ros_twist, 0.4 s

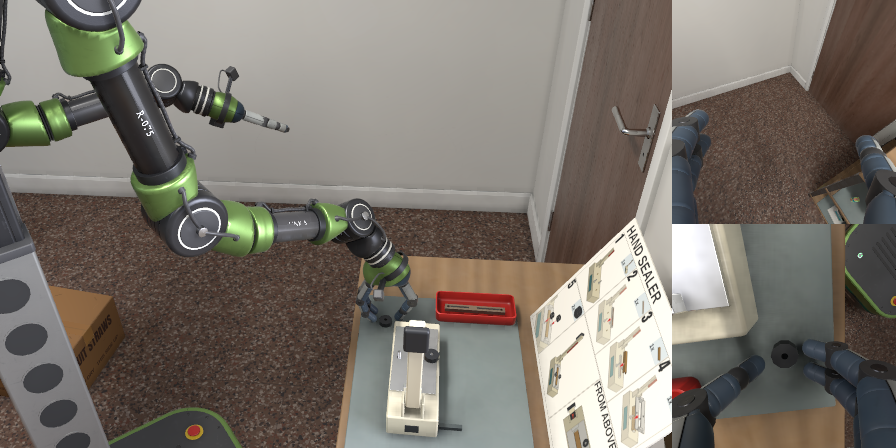R 502 -239 42, 0 0 -100, -74 67 0, 34, tips 0 -26 145, 12 25 146, -12 25 146. L 471 206 300, 78 26 -57, 31 -95 0, 126, tips 0 75 145, 12 -74 147, -12 -74 147. Base. Camera -88 -1039 1010, 41 69 -60, 84 -54 -3

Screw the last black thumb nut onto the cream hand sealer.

right_twist: {linear: {x: 0.001, y: 0.000, z: -0.017}, angular: {x: 0.00, y: 0.00, z: 0.00}}
right_gripper: {position: 0.034}
right_thumb: {thumb_x: 0.000, thumb_y: 0.000, thumb_z: 0.000}
right_index: {index_x: 0.000, index_y: 0.000, index_z: 0.000}
right_middle: {middle_x: 0.000, middle_y: 0.000, middle_z: 0.000}
left_twist: {linear: {x: 0.000, y: 0.000, z: 0.000}, angular: {x: 0.00, y: 0.00, z: 0.00}}
left_gripper: {position: 0.126}
left_thumb: {thumb_x: 0.000, thumb_y: 0.000, thumb_z: 0.000}
left_index: {index_x: 0.000, index_y: 0.000, index_z: 0.000}
left_middle: {middle_x: 0.000, middle_y: 0.000, middle_z: 0.000}
cmd_vel: {linear: {x: 0.000, y: 0.000}, angular: {z: 0.000}}
